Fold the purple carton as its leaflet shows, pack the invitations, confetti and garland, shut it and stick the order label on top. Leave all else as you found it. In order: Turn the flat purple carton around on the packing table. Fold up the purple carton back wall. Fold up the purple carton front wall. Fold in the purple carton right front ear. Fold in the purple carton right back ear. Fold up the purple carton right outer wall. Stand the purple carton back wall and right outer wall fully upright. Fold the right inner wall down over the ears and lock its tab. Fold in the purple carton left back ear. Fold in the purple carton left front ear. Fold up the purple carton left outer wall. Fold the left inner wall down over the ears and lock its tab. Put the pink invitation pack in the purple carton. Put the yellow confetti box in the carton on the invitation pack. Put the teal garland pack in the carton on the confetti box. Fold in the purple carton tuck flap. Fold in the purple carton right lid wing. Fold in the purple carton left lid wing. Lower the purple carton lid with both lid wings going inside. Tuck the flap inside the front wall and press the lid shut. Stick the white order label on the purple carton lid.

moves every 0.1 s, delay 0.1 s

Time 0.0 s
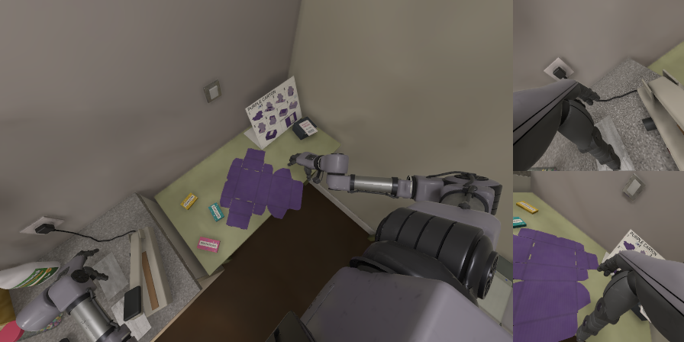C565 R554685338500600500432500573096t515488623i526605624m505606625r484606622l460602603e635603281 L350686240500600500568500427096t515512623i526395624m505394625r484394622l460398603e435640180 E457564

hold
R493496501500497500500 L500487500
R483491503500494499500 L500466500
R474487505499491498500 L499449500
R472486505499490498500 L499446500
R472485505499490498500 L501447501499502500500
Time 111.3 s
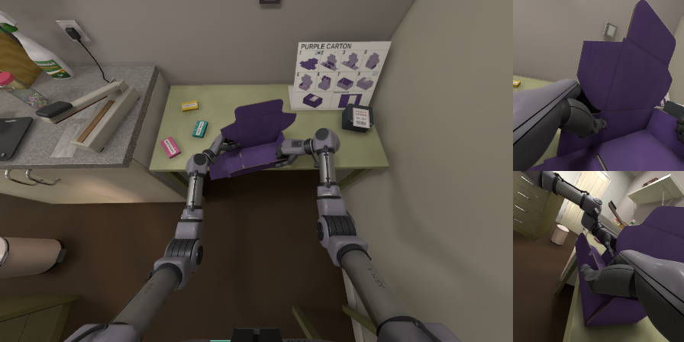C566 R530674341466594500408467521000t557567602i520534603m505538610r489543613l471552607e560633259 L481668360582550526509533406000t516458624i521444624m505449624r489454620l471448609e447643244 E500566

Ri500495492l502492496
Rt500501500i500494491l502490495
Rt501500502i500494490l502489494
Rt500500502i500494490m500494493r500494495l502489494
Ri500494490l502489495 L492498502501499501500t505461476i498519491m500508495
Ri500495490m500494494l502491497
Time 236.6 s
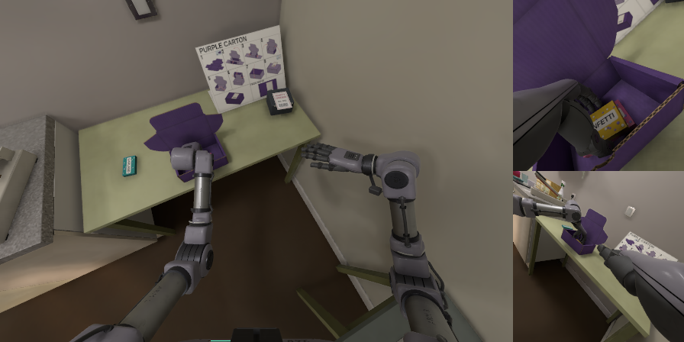C566 R561641310469595501424475559029t556604574i530643597m505653602r480645597l456623585e606635224 L438674342500600500528500404064t515493624i524414626m505414625r486413622l464413610e455644241 E500566

L501459499l500499500
L504452493l500499500
L508457486
L507474487l500498499
hold
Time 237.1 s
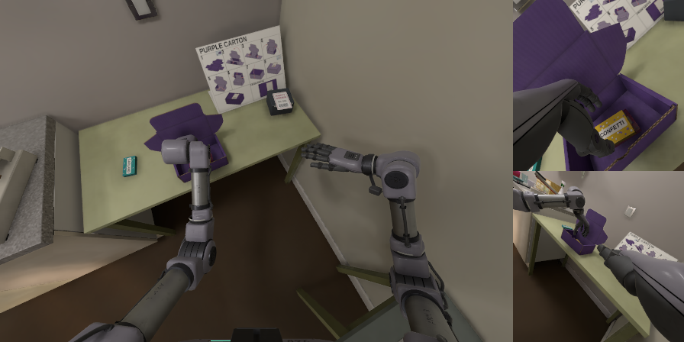C566 R561641310469595501424475559029t556604574i530643597m505653602r480645597l456623585e606635224 L440656340500600500528500404064t515493624i524414626m505414625r486413622l464415610e459642244 E500566

L500499499
Ll500499500
L497500499500502500500l500499500
L484501492500508500500
L467500484500514500500l500498499
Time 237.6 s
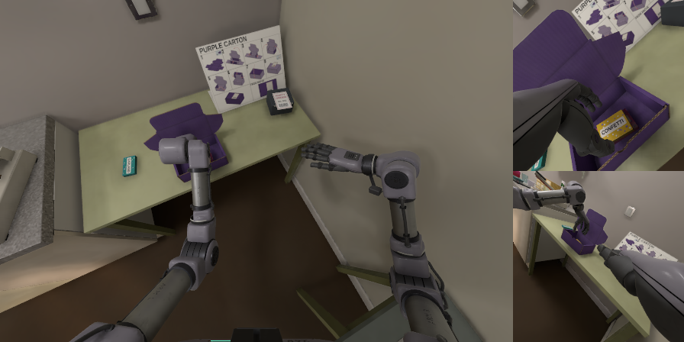C566 R561641310469595501424475559029t556604574i530643597m505653602r480645597l456623585e606635224 L440654338500600500527500404064t515493624i524414626m505414625r486413622l464416611e459642244 E500566

L457500479500517500500
L456500479500518500500
L458501480500518500500l500499500
L458500479500519500500l500499500
L458500479500519499500
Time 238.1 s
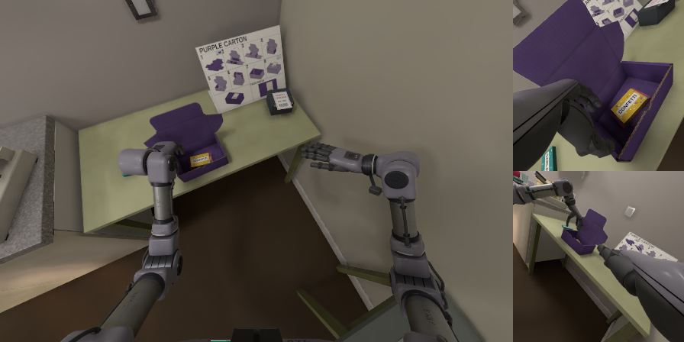C566 R562641310469595501424475559029t556604574i530643597m505653602r480645597l456623585e606635224 L421654329499600500499500400064t515493624i524414626m505414625r486413622l465418611e428645235 E500566

L457500479500519499500l500498499
L457500479500518499500
L457500479500518499500
L458501480500518499500l500499500
L459501483500518500500l499494498
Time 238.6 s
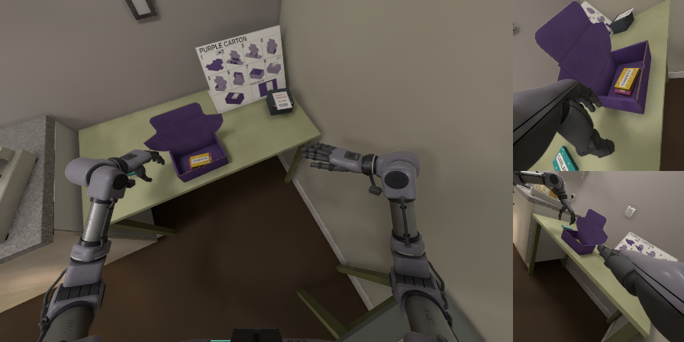C566 R561641310469595501424475559029t556604574i530643597m505653602r480645597l456623585e606635224 L399654318500600500466500406064t515493624i524414626m505414625r486413622l465419611e386627218 E500566

L461501491500518500500
L464502500500518500500
L469504510500517499500l500499500
L472505516500518499500
L474506519500518500500
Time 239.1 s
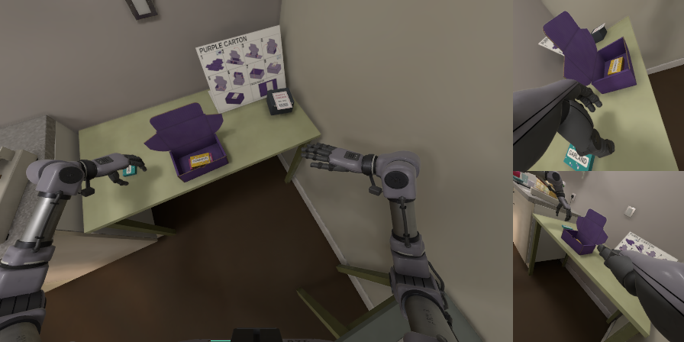C566 R561641310469595501424475559029t556604574i530643597m505653602r480645597l456623585e606635224 L380655315500600500438500422064t515493624i524414626m505414625r486413622l464417611e373611218 E500566

L476505519500518501500l500498499
L485504512500512501500
hold
Ll500499500
Ll500499500
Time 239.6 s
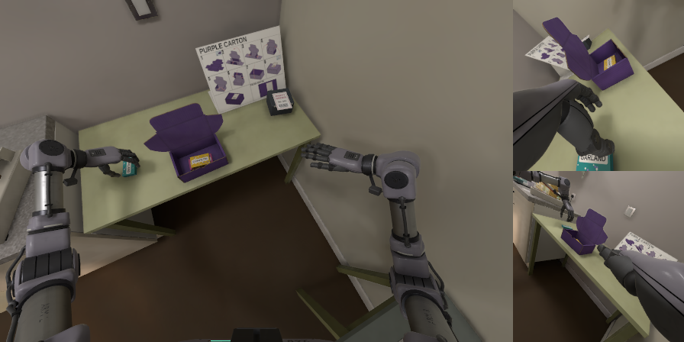C566 R561641311469595501424475559029t556604574i530643597m505653602r480645597l456623585e606635224 L371657322500600500421501439064t515493624i524414626m505414625r486413622l465418611e382615236 E500566

B501501500
Ll500498499 B507507500
B518518500
B529529499
Ll500499500 B534534499
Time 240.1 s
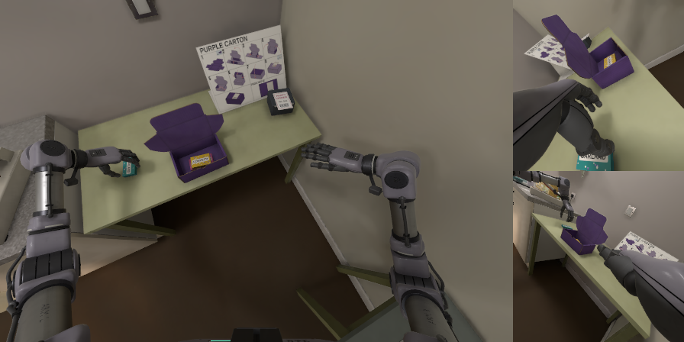C567 R562641310469595501424475560029t556604574i530643597m505653602r480645597l456623585e605635225 L371658322500600500421500438064t515493624i524414626m505414625r486413622l465418611e381615236 E500566

Ll499494498 B532532499
B524524499
L503502498
Ll500499500
hold
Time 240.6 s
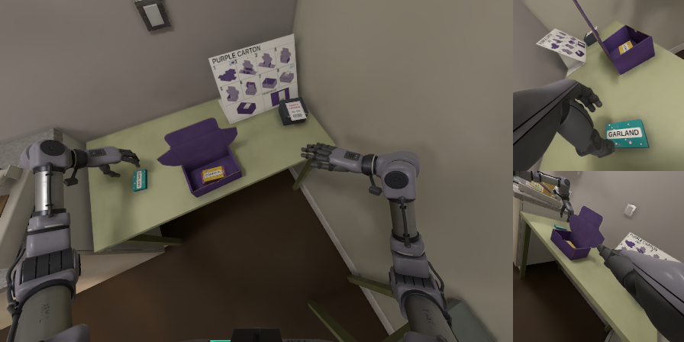C566 R561641311469595501424474559029t556604574i530643597m505653602r480645597l456623585e606635224 L370657323500600500421500438064t515493624i524414626m505414625r486413622l464417611e382615236 E500566

hold
Ll500498499
hold
hold
Ll500499500
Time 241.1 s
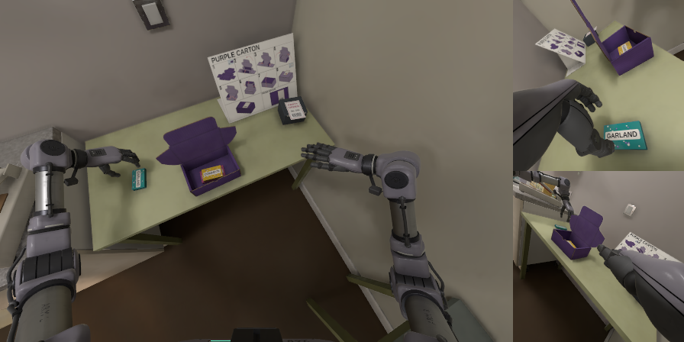C566 R561641310469595501424475559029t556604574i530643597m505653602r480645597l456623585e606635224 L371657322500600500421500438064t515493624i524414626m505414625r486413622l464417611e382615236 E500566

Ll500499500
hold
Ll500498499
L500501499500504500500t500504500i500496500m500496500r500497500l498493498
L498504497500511500500t500505500i500495500m500495500r500495500l498492498
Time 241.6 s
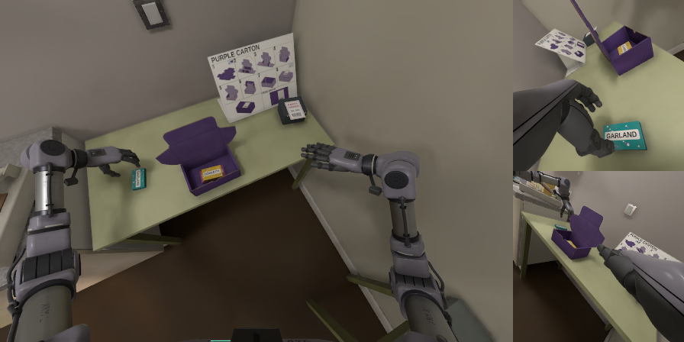C566 R561641310469595501424475559029t556604574i530643597m505653602r480645597l456623585e606635224 L371657322500600500421500438064t515493624i524414626m505414625r486413622l464417611e382615236 E500566

L497505495500517500500
L497506495500519500500
L498506495499519500500
L498506495499519500500
L498504496500515500500
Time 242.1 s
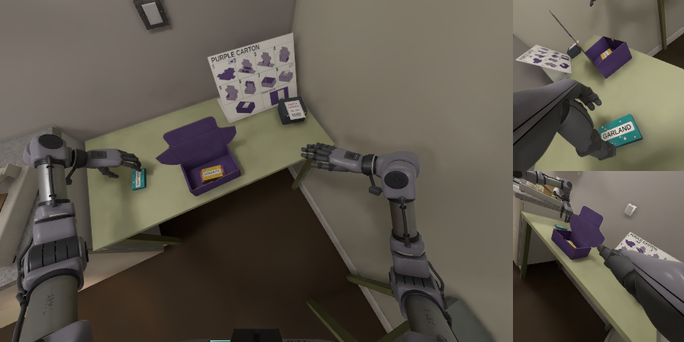C566 R561641310469595501424475559029t556604574i530643597m505653602r480645597l456623585e606635224 L370660320500600500408500461074t515498624i525409626m505409625r485408622l463411609e385613244 E500566

hold
hold
hold
hold
L501512501
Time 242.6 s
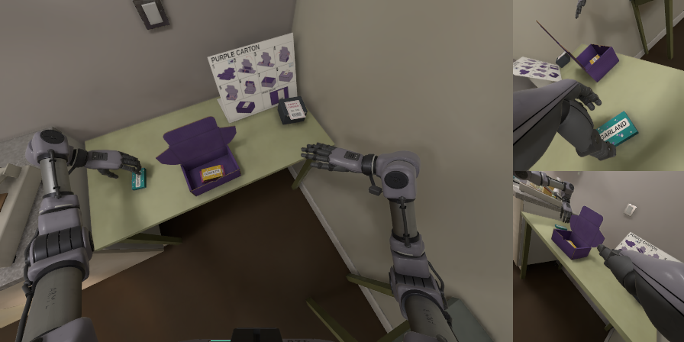C566 R561641310469595501424475559029t556604574i530643597m505653602r480645597l456623585e606635224 L369661319500600500403500474074t515498624i525409626m505409625r485408622l463411609e387612248 E500566

L502523500
L503530500
L503528501500499500500
L501523502
L500516501
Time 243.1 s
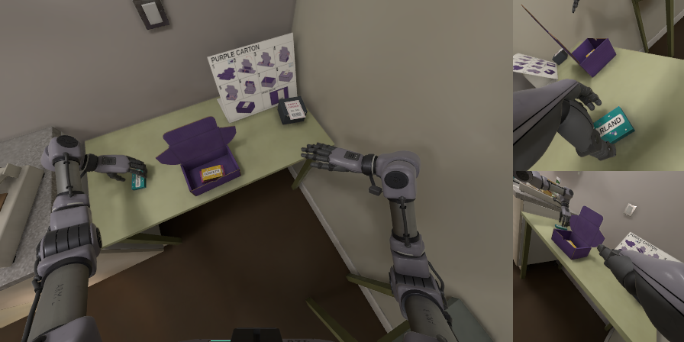C566 R561641310469595501424475559029t556604574i530643597m505653602r480645597l456623585e606635224 L370671319501600500404501473074t515498624i525409626m505409625r485408622l463411609e391614251 E500566

L500514500
L500512500
L500508500
hold
hold
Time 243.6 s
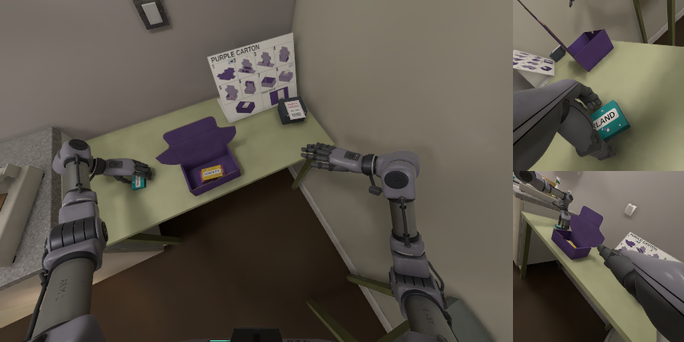C566 R561641310469595501424475559029t556604574i530643597m505653602r480645597l456623585e606635224 L370678319500600500404500473074t515498624i525409626m505409625r485408622l463411609e393613255 E500566

hold
Lt500497500i500503500m500504500r500502500l501503500
Lt500495500i500504500m500505500r500504500l501504500
Li500504500m500505500l501504500
Lt500496500i500504500m500505500r500504500l500501499
Lt500496500i500505500m500505500r500504500l500498498
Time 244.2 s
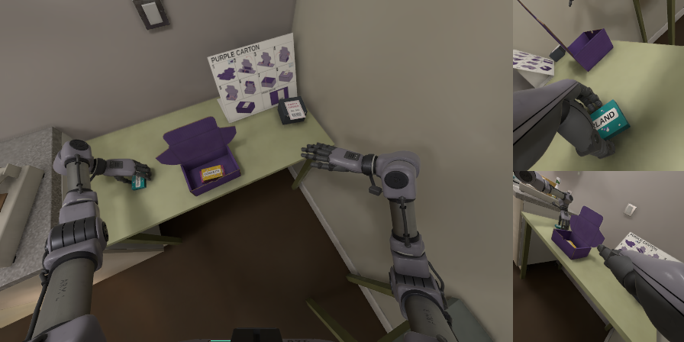C566 R561641310469595501424475559029t556604574i530643597m505653602r480645597l456623585e606635224 L370678319500600500404500473066t515494624i524412626m505413625r486411622l465418611e393613254 E500566

Lt500496500i500505500m500505500r500504500
Lt500496500i500505500m500505500r500504500
Lt500496500i500505500m500505500r500505500l500502499
Lt500496500i500505500m500505500r500505500l501505500
Lt500501500i500505500m500502500r500505500l501506500
